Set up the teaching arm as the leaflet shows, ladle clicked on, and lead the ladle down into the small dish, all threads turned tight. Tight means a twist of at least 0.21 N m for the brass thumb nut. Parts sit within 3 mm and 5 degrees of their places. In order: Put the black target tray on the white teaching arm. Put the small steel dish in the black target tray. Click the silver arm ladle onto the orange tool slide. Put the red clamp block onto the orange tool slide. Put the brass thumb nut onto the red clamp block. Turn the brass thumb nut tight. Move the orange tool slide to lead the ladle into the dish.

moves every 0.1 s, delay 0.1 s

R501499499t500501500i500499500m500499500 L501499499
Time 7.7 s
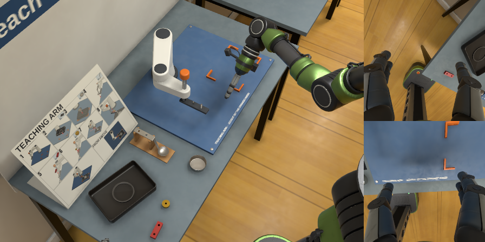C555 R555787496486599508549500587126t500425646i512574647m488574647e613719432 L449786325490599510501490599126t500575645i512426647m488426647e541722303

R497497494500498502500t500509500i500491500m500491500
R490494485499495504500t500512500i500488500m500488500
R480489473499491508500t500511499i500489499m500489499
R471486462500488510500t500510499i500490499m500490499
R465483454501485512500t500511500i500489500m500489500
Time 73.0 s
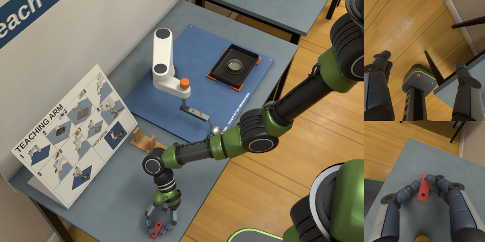C555 R483823367470570435405476518013t500483646i512510647m488517646e559737408 L439806301488599508481490598126t500575645i512426647m488426647e533741298

Rt500501499i500499499
Rt500505498i500498498m500497499
hold
hold
Rm500496499
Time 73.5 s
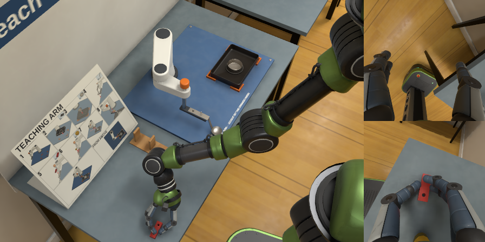C555 R483823367470570435405476518009t500485645i512506645m488517646e559737408 L439806301488599508481490598126t500575645i512426647m488426647e533741298

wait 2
R501489503499502500500i500499500m500495499
R503478508499504500500
R509472523497511499500
R515472539495518498500t500504499i500499500m500494498
R520476552495523498500t500505498i500498499
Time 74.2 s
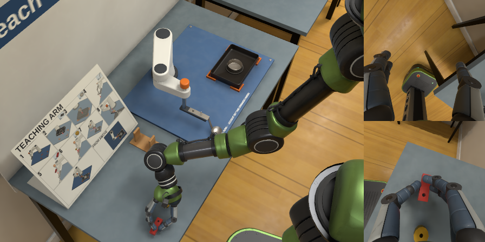C555 R484817370467569436406477523009t500485645i512505645m488517647e565740409 L438806301488599508481490598126t500575645i512426647m488426647e533741298

R522478558496526499500t500506498m500493497
R523481559498527499500t500506498i500498499m500492497
R523481559500528499500t500507498i500498499m500491497
R523482559502527499500
R523482559503527500500
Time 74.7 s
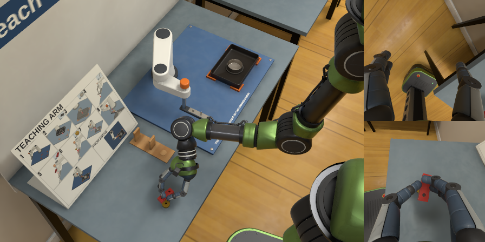C555 R492808394447568449420481557006t500486644i512503644m488517646e589746412 L439806301488599508481490598126t500575645i512426647m488426647e533741298

R523482559503527500500i500499500m500490497
R524482559503527500500
R524483559503527500500
R524484559502527500500
R524485559502528500500
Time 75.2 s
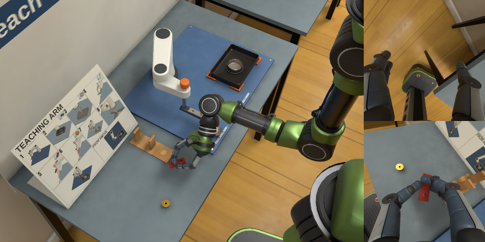C555 R501800420432569476449478583005t500487645i512501644m488517647e605747407 L439806301488599508481490598126t500575645i512426647m488426647e533741298

R524485560501528500500
R525486560501528500500
R525487560500529500500i500499500m500489496
R525488560500529501500
R524489559501529501500
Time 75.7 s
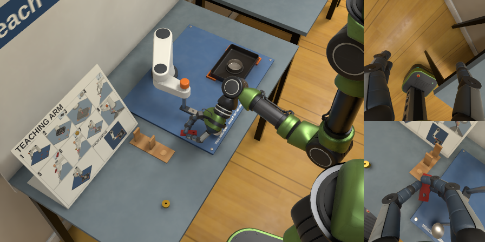C555 R511794447429570506486477596005t500487645i512501644m488517647e610746401 L439806301488599508481490598126t500575645i512426647m488426647e533741298

R521493557501528500500
R516498552501526499500
R508506539501519499500
R501511524
R498510511501504500500
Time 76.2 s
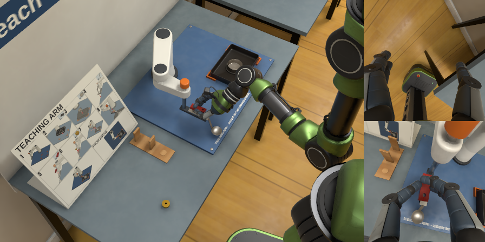C555 R519792471436570533524477594005t500487645i512500644m488517647e609746399 L439806301488599508481490598126t500575645i512426647m488426647e533741298

hold
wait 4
R501500500
Rm500488496
hold
hold
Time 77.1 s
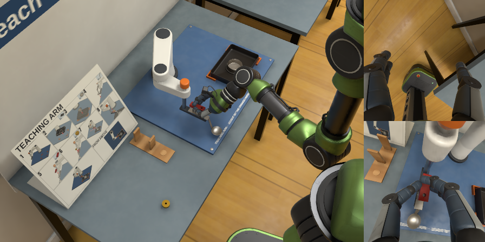C555 R518794474438570536527476593005t500487645i512500644m488517647e608747400 L439806301488599508481490598126t500575645i512426647m488426647e533741298

R501500499
R500501497
R500502497499499500500
R500503498
R501504499
R501505500
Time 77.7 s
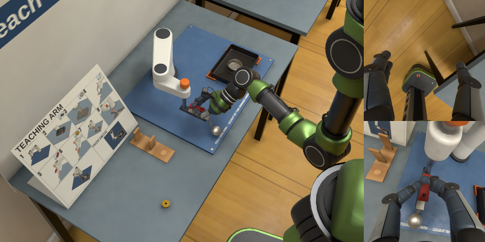C555 R518795473437570535526477594005t500487645i512500644m488517647e608747400 L439806301488599508481490598126t500575645i512426647m488426647e533741298

R501505500
R501506500
R501506500
R501507500t500505499m500488495
R501507500
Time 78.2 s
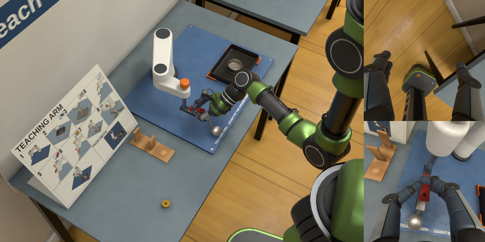C555 R517798473437570535526477594005t500487645i512500644m488517647e608747400 L439806301488599508481490598126t500575645i512426647m488426647e533741298

R502507499
R501506500
R501506500
R501499500
hold
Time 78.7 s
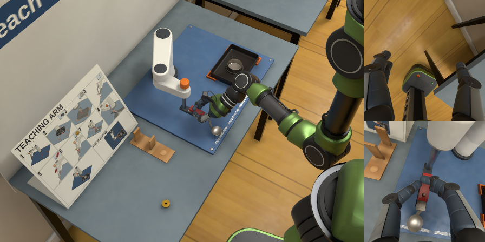C555 R518801473437570535526477594005t500486646i512500644m488516646e608747401 L439806301488599508481490598126t500575645i512426647m488426647e533741298

hold
hold
hold
hold
R501501499
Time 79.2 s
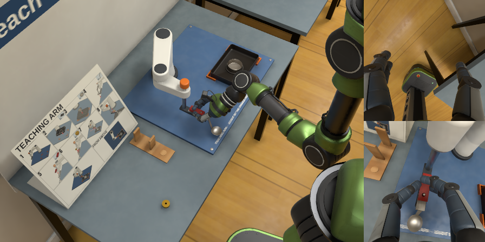C555 R518800473437570535526477594005t500485646i512500644m488516646e608747401 L439806301488599508481490598126t500575645i512426647m488426647e533741298

R500503500
R500504500
R500504500
hold
hold
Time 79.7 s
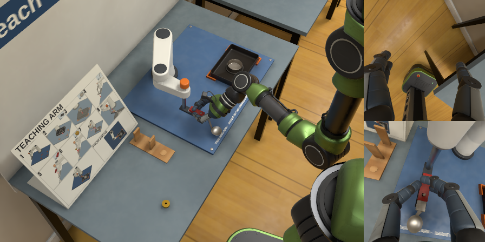C555 R518801473437570535526477594005t500486646i512500644m488516646e608747401 L439806301488599508481490598126t500575645i512426647m488426647e533741298

hold
Rt500505498m500492497
Rt500502499m500497499
Rt500499500i500501500m500501500
Rt500498500i500503500m500502500
Rt500496500i500504500m500503500
Rt500495500i500505500m500504500
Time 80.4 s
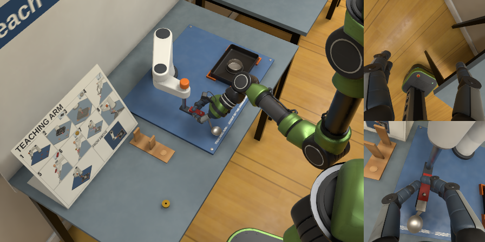C555 R518801473437570535526477594008t500484646i512501644m488518646e608747401 L439806301488599508481490598126t500575645i512426647m488426647e533741298

Rt500492500i500518502m500509500
Ri500518503m500507501
Ri500515502m500502500
Rm500498500
hold
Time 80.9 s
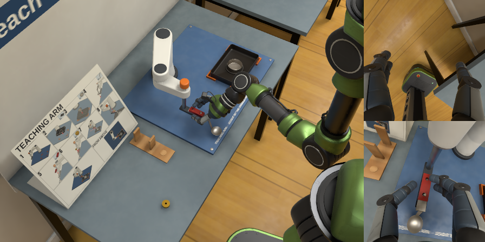C555 R517801473437570535526477594030t500476646i512520646m488526647e608747401 L439806301488599508481490598126t500575645i512426647m488426647e533741298

hold
R501497500 L501497500
R501492500e500492500 L501491500e499492500
R501483500e500483500 L501483500e499483500
R501474500e500476500 L501474500e499475500
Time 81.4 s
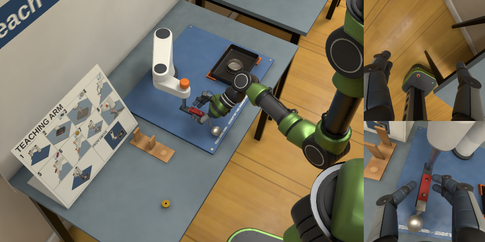C555 R517800473437570535526477594031t500475646i512523646m488523646e608746401 L439804301488599508481490598126t500575645i512426647m488426647e533741298

R502468500i500501500e500474500 L501468500e500474500
R502470500e500474500 L501469500e500474500
R501472500e500474500 L501472500e499474500
R501474499e500474501 L501473500e499474500
R500474500e500474501 L501473500e499474500
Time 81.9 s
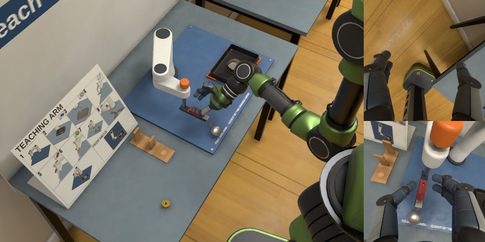C555 R518787473437570535526477594031t500475646i512524646m488523646e608735401 L439792301488599508481490598126t500575645i512426647m488426647e533730298

R501475500e500474501 L501474500e499474500
R501479500e499474501 L501479500e499474500
Re499481501 L501487500e498480500
hold
hold
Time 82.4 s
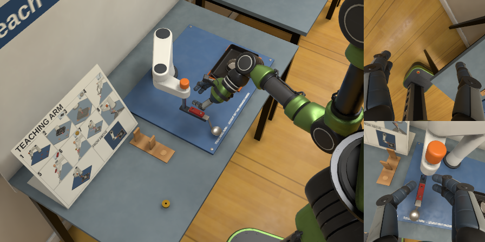C555 R518779473437570535526477594031t500475646i512524646m488523646e608725401 L439783301488599508480490598126t500575645i512426647m488426647e533719298

hold
R501500493503495500500t500497499i500502500m500503500
R501502485506488500500t500497499i500503500
R501504476511480499500t500497500m500503500
R500506471514475499500
R498508468517471499500
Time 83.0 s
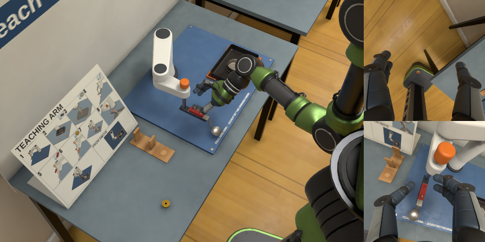C555 R517779468434568531515471595036t500473645i512526646m488526646e609724400 L439783301488599508481490598126t500575645i512426647m488426647e533719298

R496508468518469500500
R495509469518469499500
R494509470518469499500
R493509470518468499500
R493509471517468499500
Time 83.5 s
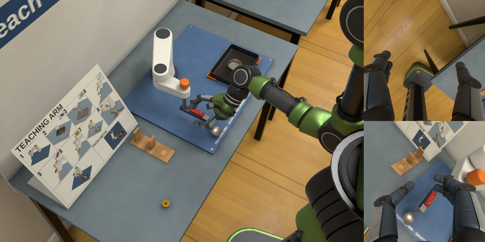C555 R515783454423562516474447581038t500472645i512527646m488527646e612723398 L439783301488599508481490598126t500575645i512426647m488426647e533719298

R492509471517468499500
R492510472517468499500
R491510472516468499500
R491510473516467498500
R490509473515467498500
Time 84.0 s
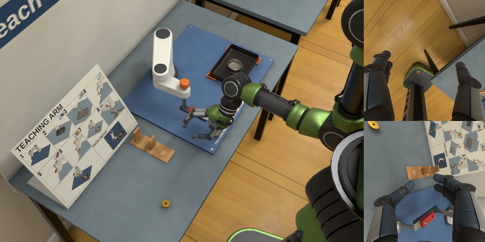C555 R511788441421562494442431543038t500472645i512527646m488527646e612723401 L439783301488599508481490598126t500575645i512426647m488426647e533719298

R490509473515467498500
R489509473515467499500
R489509474515467499500
R488509474515467499500
R488509475514467498500
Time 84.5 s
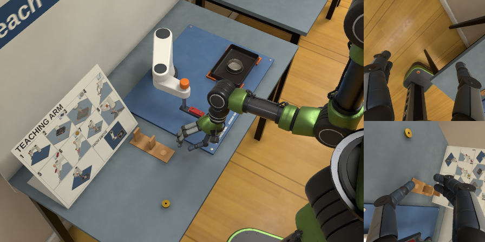C555 R507792429432567472431428494038t500472645i512527646m488527646e609724406 L439783301488599508481490598126t500575645i512426647m488426647e533719298

R488508475514467498500
R488508475514467498500
R488508475515467499500
R488509475515467499500
R488508476515467499500
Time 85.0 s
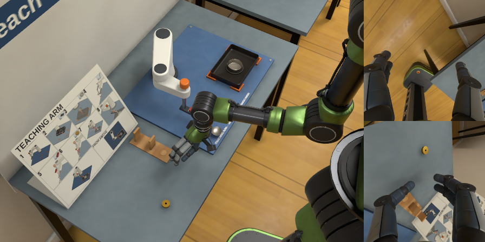C555 R502796417452577458445436447038t500472645i512527646m488527646e601724409 L439783301488599508481490598126t500575645i512426647m488426647e533719298

R489508476515467499500
R490508477515467500500
R490509478515467500500
R491508479515467500500
R492508479515467500500
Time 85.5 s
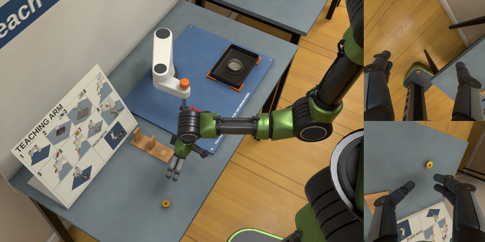C555 R497801407474587458481453414038t500472645i512527646m488527646e592724410 L439783301488599508481490598126t500575645i512426647m488426647e533719298

R492508480516468500500
R492508481516468500500
R492508481516468500500
R493508482516468500500
R494508483516468501500
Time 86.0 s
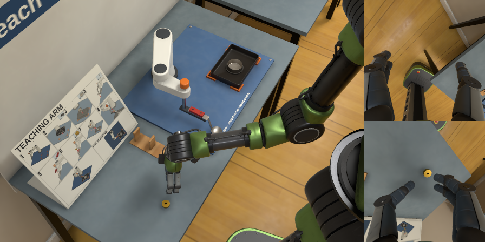C555 R493805398493596472526475407038t500472645i512527646m488527646e585723407 L439783301488599508481490598126t500575645i512426647m488426647e533719298

R494508484516468501500
R495509485515470501500
R495510486514473501500
R497513489511479501500
R498514493507486500500
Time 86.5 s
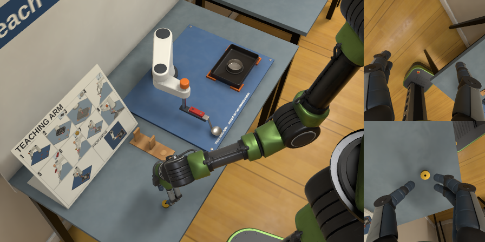C555 R491809392500600494566495425038t500472645i512527646m488527646e580722403 L439783301488599508481490598126t500575645i512426647m488426647e533719298

R500510497503493500500
hold
hold
hold
hold
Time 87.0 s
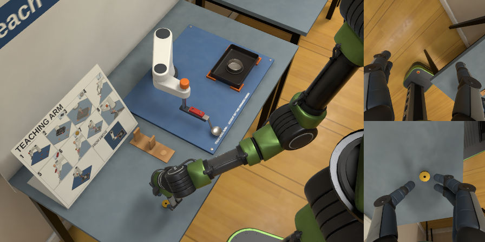C555 R490813390501600500575500434038t500472645i512527646m488527646e578721402 L438783301488599508481490598126t500575645i512426647m488426647e533719298

hold
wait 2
R500511500
R500522500500499501500
R500528500
R501525500
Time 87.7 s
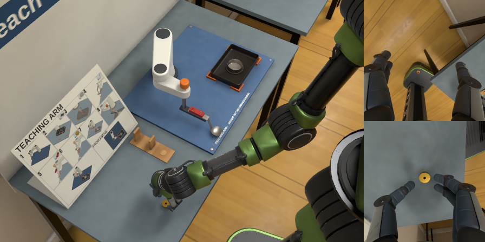C555 R490816390501600500575500434038t500472645i512527646m488527646e576721401 L439783301488599508481490598126t500575645i512426647m488426647e533719298

R501516500
hold
hold
hold
Rt500504500i500496500m500496500
Rt500505500m500495500
